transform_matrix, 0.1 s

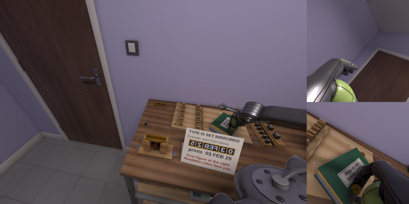R 244 -649 71, -1 0 -100, 44 -90 -1, 22, tips 17 30 123, 23 69 125, 7 65 124, -10 40 63, -21 39 57. L 340 378 493, 75 -65 13, -57 -73 -38, 96, tips 15 12 123, 21 -106 124, 4 -106 125, -13 -107 122, -28 -104 102. Base. Head -33 36. Camera 92 -48 575, 68 -44 -59, -54 -84 0
right matrix: 0.896 0.443 -0.014 0.244 0.443 -0.896 0.004 -0.649 -0.011 -0.010 -1.000 0.071; gripper: 0.022; thumb: 0.017 0.030 0.123; index: 0.023 0.069 0.125; middle: 0.007 0.065 0.124; ring: -0.010 0.040 0.063; little: -0.021 0.039 0.057
left matrix: -0.341 -0.569 0.748 0.340 -0.215 -0.727 -0.652 0.378 0.915 -0.383 0.125 0.493; gripper: 0.096; thumb: 0.015 0.012 0.123; index: 0.021 -0.106 0.124; middle: 0.004 -0.106 0.125; ring: -0.013 -0.107 0.122; little: -0.028 -0.104 0.102
base: 0.000 0.000 0.000
head: -0.575 0.628

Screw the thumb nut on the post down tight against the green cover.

right matrix: 0.794 0.608 -0.013 0.244 0.608 -0.794 0.001 -0.650 -0.009 -0.009 -1.000 0.069; gripper: 0.033; thumb: 0.014 0.022 0.124; index: 0.024 0.070 0.125; middle: 0.007 0.070 0.126; ring: -0.010 0.040 0.065; little: -0.021 0.039 0.059
left matrix: -0.339 -0.570 0.749 0.339 -0.215 -0.728 -0.651 0.378 0.916 -0.382 0.124 0.493
head: -0.572 0.627
